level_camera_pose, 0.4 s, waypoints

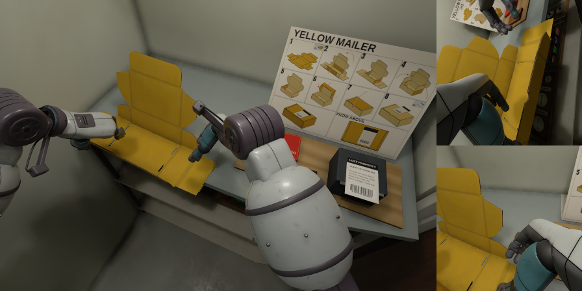R -58 506 360, -60 80 -4, 29 27 92, 50, tips 22 22 153, 30 92 155, 6 91 155. L -340 514 396, -33 88 33, -85 -13 -50, 42, tips 22 -15 154, 22 -101 155, 8 -54 93. Base. Camera 1463, -1 81 59, 100 1 0
R485626340440580496529527592050t500500500i500500500m500500500 L415629349467588533415487450042t500500500i500500500m500500500 B500500500

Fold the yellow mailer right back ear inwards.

R486629343431572505541534585044t500505500i500496500m500497500 L417645353469589533413488452042t500501500
